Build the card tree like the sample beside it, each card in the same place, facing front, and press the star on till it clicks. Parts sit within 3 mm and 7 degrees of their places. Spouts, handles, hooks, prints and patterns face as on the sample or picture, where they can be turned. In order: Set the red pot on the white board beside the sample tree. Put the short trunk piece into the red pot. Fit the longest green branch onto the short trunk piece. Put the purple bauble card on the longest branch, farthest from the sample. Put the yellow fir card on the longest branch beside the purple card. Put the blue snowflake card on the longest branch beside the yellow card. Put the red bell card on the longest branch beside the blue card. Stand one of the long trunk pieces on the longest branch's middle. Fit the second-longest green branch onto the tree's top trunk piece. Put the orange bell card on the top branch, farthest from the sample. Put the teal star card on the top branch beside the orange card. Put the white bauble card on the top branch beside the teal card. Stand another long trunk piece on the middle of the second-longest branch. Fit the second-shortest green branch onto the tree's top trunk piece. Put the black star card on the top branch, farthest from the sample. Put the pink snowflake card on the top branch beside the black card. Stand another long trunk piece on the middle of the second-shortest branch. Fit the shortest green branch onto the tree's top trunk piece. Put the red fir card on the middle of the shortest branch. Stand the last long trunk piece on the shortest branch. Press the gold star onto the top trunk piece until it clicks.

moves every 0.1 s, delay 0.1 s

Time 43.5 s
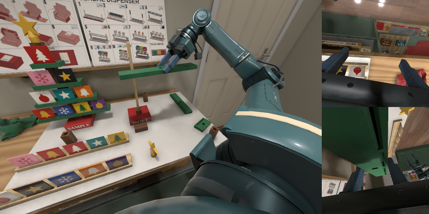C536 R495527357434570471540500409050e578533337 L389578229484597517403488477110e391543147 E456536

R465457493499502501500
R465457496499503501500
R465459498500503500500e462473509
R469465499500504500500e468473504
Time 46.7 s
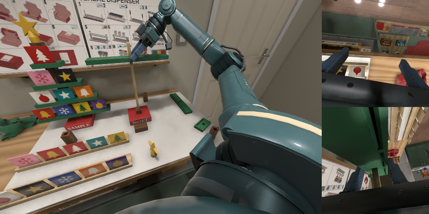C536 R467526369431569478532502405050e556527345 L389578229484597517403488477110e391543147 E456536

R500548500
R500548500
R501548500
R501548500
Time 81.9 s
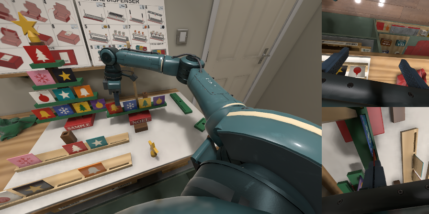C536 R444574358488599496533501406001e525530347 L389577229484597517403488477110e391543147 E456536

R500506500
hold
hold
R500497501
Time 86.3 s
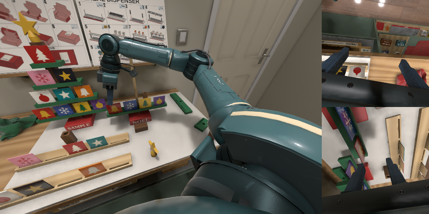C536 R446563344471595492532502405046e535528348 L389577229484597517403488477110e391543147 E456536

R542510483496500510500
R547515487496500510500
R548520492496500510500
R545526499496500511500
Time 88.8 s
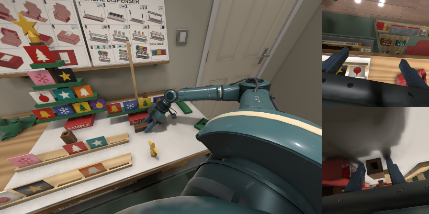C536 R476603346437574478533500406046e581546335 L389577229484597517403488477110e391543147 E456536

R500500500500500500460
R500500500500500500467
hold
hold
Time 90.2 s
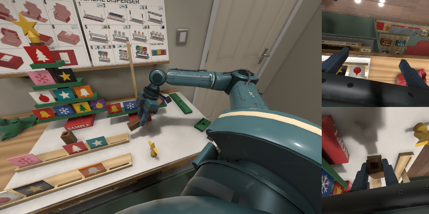C536 R473582335466592479553501415030e567539343 L389577229484597517403488477110e391543147 E456536

R490471494507487489500
R489471497508487490500
R488471501508487491500
R487472505508486491500
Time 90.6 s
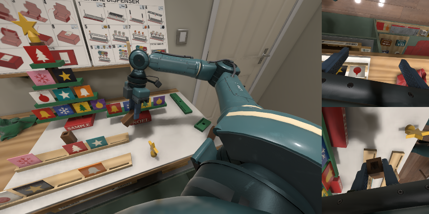C536 R469569334484598486568501427030e551532347 L389577229484597517403488477110e391543147 E456536

R487472508508486492500
R487472510509486492500e467478499
R488472511510486493500e470476496
R489472512510486493500e474473493
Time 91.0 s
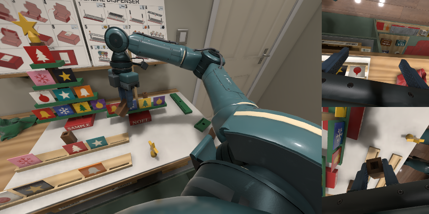C536 R464557338498600497582500443030e537523347 L389578229484597517403488477110e391543147 E456536

R490472513510486494500e480470490
R492471513510486495500e485467488
R495471514511486495500e491467486
R498471515511486496500e495467484
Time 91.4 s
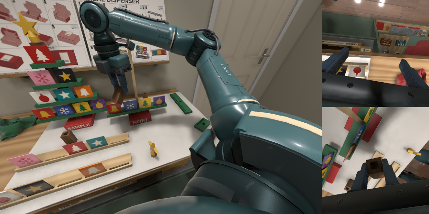C536 R460546343505599511591500458030e531513343 L389577229484597517403488477110e391543147 E456536

R501470515512486496500e500468483
R503468513512486497500e504469482
R505466511512486498500e508470481
R507466510512487498500e510477484
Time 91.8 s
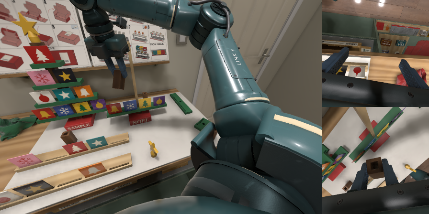C536 R462531349506595531598500481030e531496334 L389577229484597517403488477110e391543147 E456536

R508466509513487498500e511484488
R508466508513487499500e514484488
R508465507513487500500e517483486
R509463506513487500500e518487488
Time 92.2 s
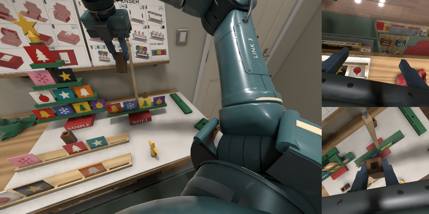C536 R465517353500587549600501500030e537489328 L389578229484597517403488477110e391543147 E456536

R509463506513487501500e519492491
R509464506513487501500
R509463505513487502500
R508464504512487503500
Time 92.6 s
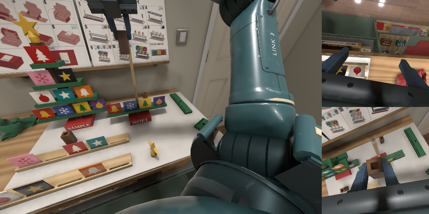C536 R469501355487576564598500519030e545487326 L389578229484597517403488477110e391543147 E456536

R507469504510489503500
R506476504508491502500
R503486502505495501500
R501495501502498501500
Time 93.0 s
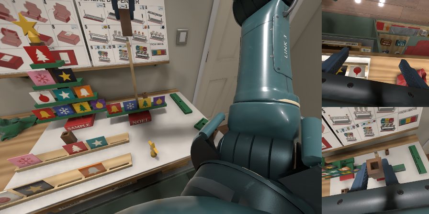C536 R471490356476567570595500532030e551488325 L389577229484597517403488477110e391543147 E456536

hold
hold
R495501513501500500500
R491501526
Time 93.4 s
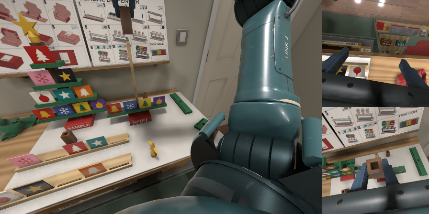C536 R471490358475566571595500533030e550488326 L389577229484597517403488477110e391543147 E456536

R489501532502500500500
R491500529
R494501522
R496503515501500500500
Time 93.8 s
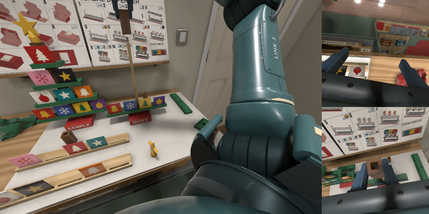C536 R467490370475565572594500533030e546490328 L389578229484597517403488477110e391543147 E456536

R497505507
R499508502
R500509500
R501508500
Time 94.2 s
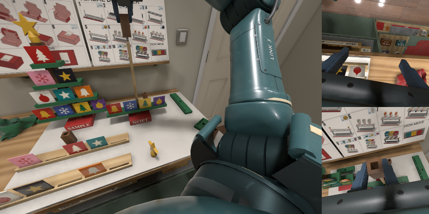C536 R466493372475565572594499533030e546491329 L389578229484597517403488477110e391543147 E456536

R500505500
hold
hold
hold
R500506499
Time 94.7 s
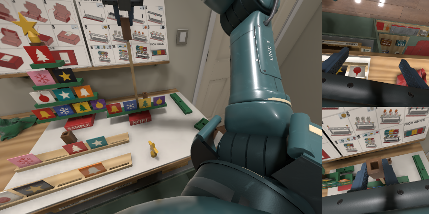C536 R466495372475565572594499533030e547492330 L389578229484597517403488477110e391543147 E456536

R500513500
R500521500e508506503
R500528500e509508504
R500536500e510512507
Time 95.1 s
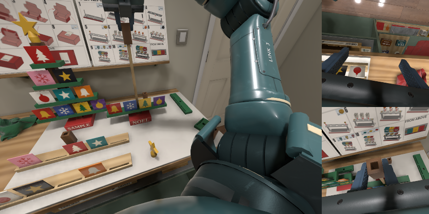C536 R466501372475565572594499533030e549494331 L389577229484597517403488477110e391543147 E456536

R500543501e509515510
R500546500500500500500e509516510
R500547500e507516509
R500547500e505516508
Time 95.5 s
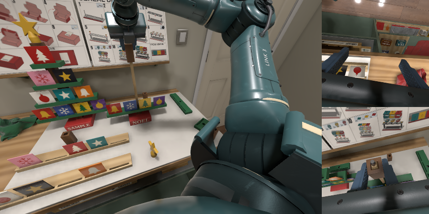C536 R466519372475564572594500533030e553501335 L389578229484597517403488477110e391543147 E456536

R500546500e504516508
R500547500500500500500e502515508
R500547500
R500547500
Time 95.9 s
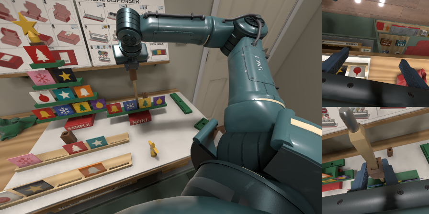C536 R466540372475564572594500533030e554507339 L389577229484597517403488477110e391543147 E456536

R500547500
R500547500
R500545500e495514507
R500541500e495515507
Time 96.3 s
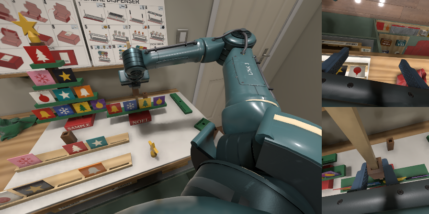C536 R465560372475565572594500533030e552514342 L389577229484597517403488477110e391543147 E456536

R500536500e496520508
R500525500
R500515500
R500507500
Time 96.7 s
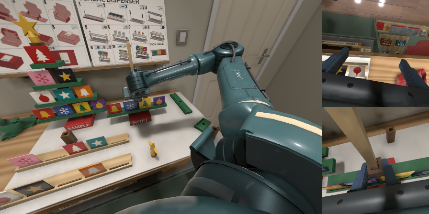C536 R465573372475565572594500533030e551521345 L389578229484597517403488477110e391543147 E456536

hold
hold
hold
hold
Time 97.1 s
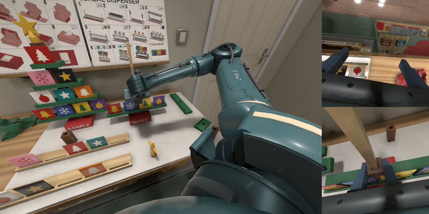C536 R465574372475565572594500533030e551521345 L389578229484597517403488477110e391543147 E456536

R501500500500500500512
hold
R500500501
hold
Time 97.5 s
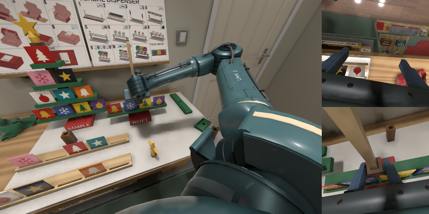C536 R465574372475565572594500533042e551521345 L389578229484597517403488477110e391543147 E456536

R501495495
R505485485
R508478477500502500530
R509479477499504499500
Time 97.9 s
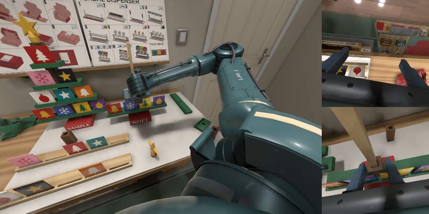C536 R467570368475565572594500533043e553519344 L389578229484597517403488477110e391543147 E456536

R510486481497508498500
R513495485494513498500
R516502488492516499500
R517506490491517499500
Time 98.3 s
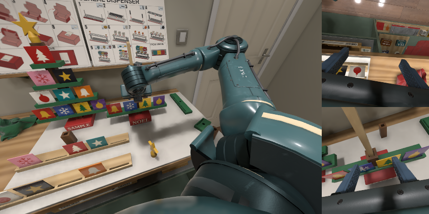C536 R472566360486569571598500519072e550516343 L389578229484597517403488477110e391543147 E456536

R518507490491518499500e494495499
R518508490492518499500
R518508490492518500500
R518508491492518501500
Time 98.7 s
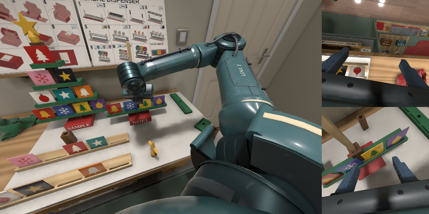C536 R479568357502577564600500496072e548514343 L389577229484597517403488477110e391543147 E456536

R519508492492518501500
R519508493492517502500
R518508493492517503500
R518507495492518503500
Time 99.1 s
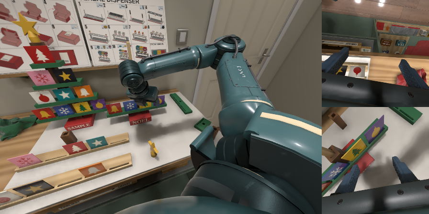C536 R488572353517585550595500468072e551517344 L389577229484597517403488477110e391543147 E456536

R518507496493518503500
R518507497493518503500
R518506498493518504500e517507498
R518506500493517505500e519506496
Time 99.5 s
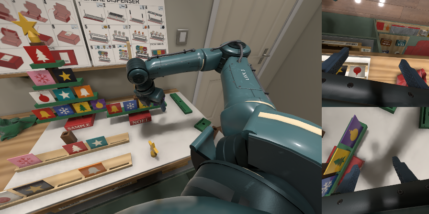C536 R494575352523590537585500447072e555520343 L389577229484597517403488477110e391543147 E456536

R518506502494517505500
R517505503495517505500
R516505504495518506500
R516504505495518507500
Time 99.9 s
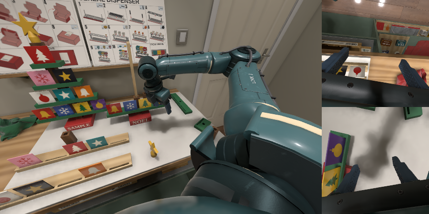C536 R503577352523595520566500425072e566525341 L389578229484597517403488477110e391543147 E456536

R515504506495517507500
R514504507496517507500
R513505508497518506500
R513504510497518507500
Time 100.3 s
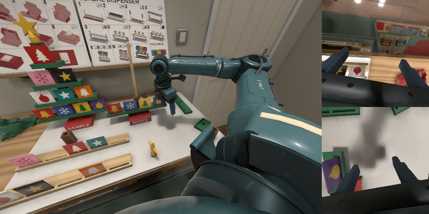C536 R509579355516598508544500410072e575530338 L389578229484597517403488477110e391543147 E456536

R512504511497517508500
R511504512498517508500
R510504512499517507500
R510504513499518507500
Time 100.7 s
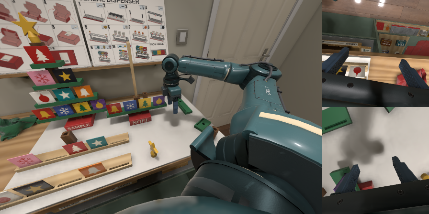C536 R514581360506600501519500402072e582535334 L389578229484597517403488477110e391543147 E456536

R510503515500518508500
R509503516501517508500
R508503516501517508500
R508504516501518508500
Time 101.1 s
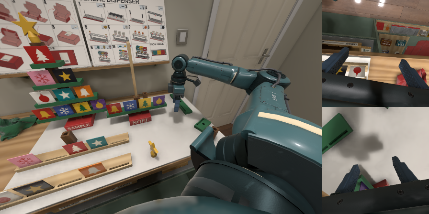C536 R518582366494600500493500400072e587539331 L389578229484597517403488477110e391543147 E456536

R509504517502518508500
R508504517503517508500
R508504517503517507500
R508505518503518507500
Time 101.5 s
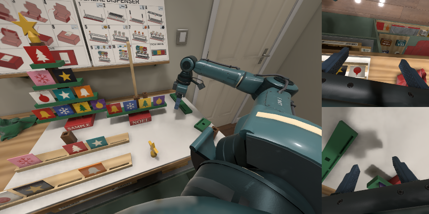C536 R521584374482598506468500405072e591543327 L389578229484597517403488477110e391543147 E456536

R508506517504517507500
R508506517505517507500
R508506517505518507500e507512490
R508507518505518506500
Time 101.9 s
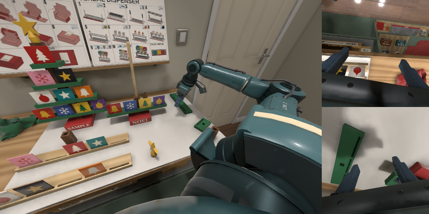C536 R524586381475595517444500417072e595547323 L389578229484597517403488477110e391543147 E456536

R508508518506517506500
R509509518506517505500
R508508517507517505500
R508509518507518505500
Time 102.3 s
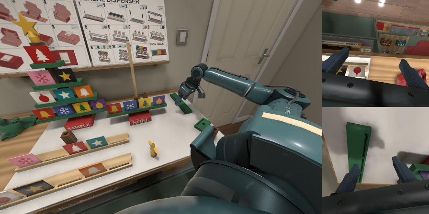C536 R527590389473591531425500434072e597549320 L389577229484597517403488477110e391543147 E456536

R509509518507518504500
R509509518508517504500
R509508516508516503500
R508507514506514502500
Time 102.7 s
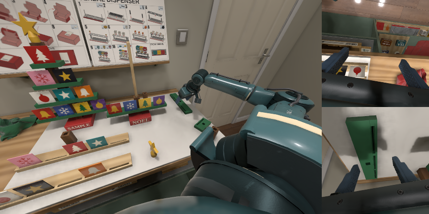C536 R531593396477585547411500455072e598550318 L389577229484597517403488477110e391543147 E456536

R505505510505510502500
R503502505503505501500
hold
hold
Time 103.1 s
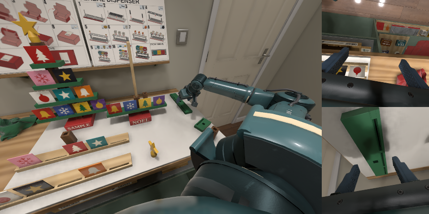C536 R533595400481582554406500467072e598550318 L389577229484597517403488477110e391543147 E456536

hold
R497510507500500501500
R494520513501499502500
R495521514
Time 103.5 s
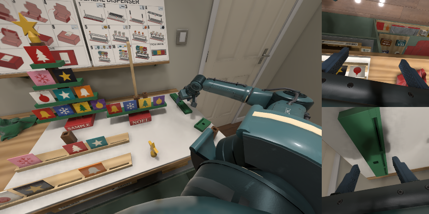C536 R531599403480581555406499466072e597548320 L389577229484597517403488477110e391543147 E456536

R497516510
R498508505
R499503502
hold
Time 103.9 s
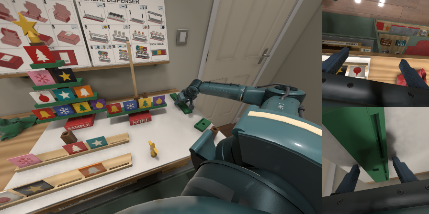C536 R530603406479581555406499466072e595547323 L389577229484597517403488477110e391543147 E456536

R500500500500500500460
R500500500500500500460
R500500500500500500460
R500500500500500500460
R500500500500500500460
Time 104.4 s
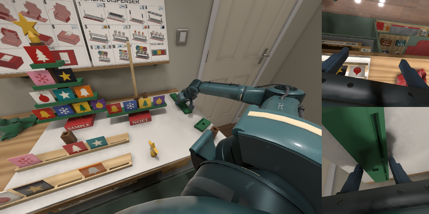C536 R530603406479581555406499466050e595547323 L389577229484597517403488477110e391543147 E456536

R500500500500500500490
R500500500500500500490
R500500500500500500490
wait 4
R499483496500495500500
R497465491499490500500
R494454483499485500500
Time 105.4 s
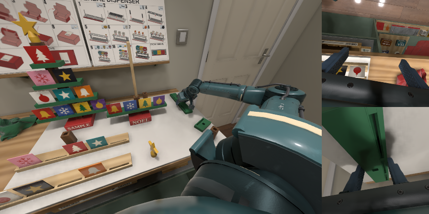C536 R530599404476581554408499461050e596548321 L389577229484597517403488477110e391543147 E456536

R491453475500483500500
R490454469500482500500
R490455465500482500500
R489456463500482500500
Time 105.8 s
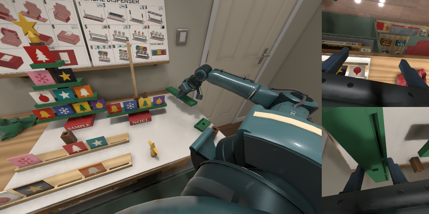C536 R527579393464581546420499440050e600551316 L389577229484597517403488477110e391543147 E456536

R488457462499482500500
R486457462499481501500
R484457463500481501500e495499507
R482457465500482500500e491495513
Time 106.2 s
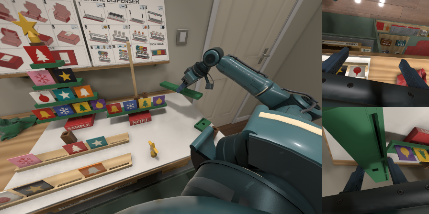C536 R523563379455581536436499423050e600551315 L389577229484597517403488477110e391543147 E456536

R481456466499482500500
R479455467499481500500
R477456469500481500500
R474456472500482501500
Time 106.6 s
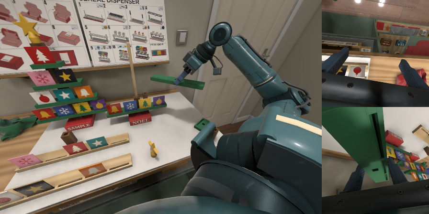C536 R515543362447582521463500407050e594544324 L389578229484597517403488477110e391543147 E456536

R472455475500482501500
R469455481500481500500
R465457487500481500500
R461460494500481501500
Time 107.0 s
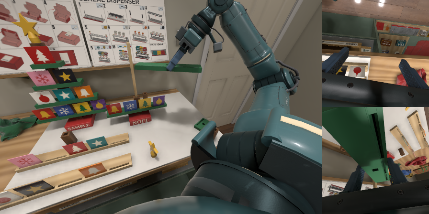C536 R503524352443582506490500401050e583530333 L389578229484597517403488477110e391543147 E456536

R458463499500481501500
R456465504500482501500e455462513
R456468506500483501500e453464509
R461473507500485501500
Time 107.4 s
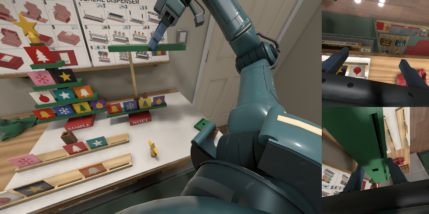C536 R485508352444582490518500402050e564514339 L389578229484597517403488477110e391543147 E456536

R467480506500487501500
R481488504
R493496502501498500500
hold
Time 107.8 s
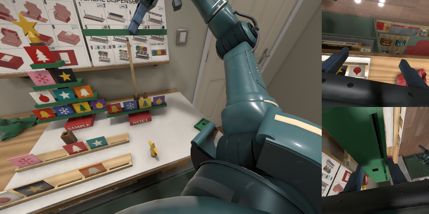C536 R474501354446582481532500405050e552508340 L389578229484597517403488477110e391543147 E456536

R501500500500500500500
R500500502
R496500514
R492500526501500501500
